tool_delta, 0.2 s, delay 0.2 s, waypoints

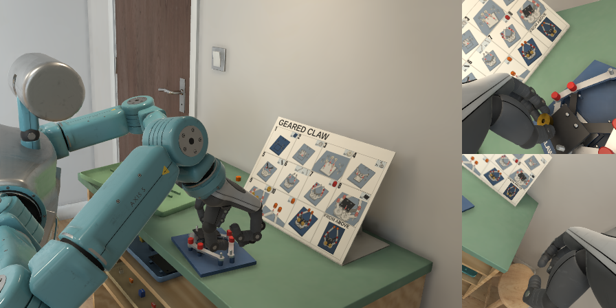R 21 366 654, 0 100 0, 90 -1 44, 8, tips 18 30 107, 18 63 108, 6 43 74. L -25 515 1063, 0 100 0, -92 0 -39, 15, tips 17 -30 124, 25 -60 125, 6 -61 125. Base. Camera 574, 1 30 95, 100 -5 0

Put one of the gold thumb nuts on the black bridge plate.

R499500501500500500501t500499500i500500500m500500499 L501501501500501596485t502480493i498510497m499510496 B500500500
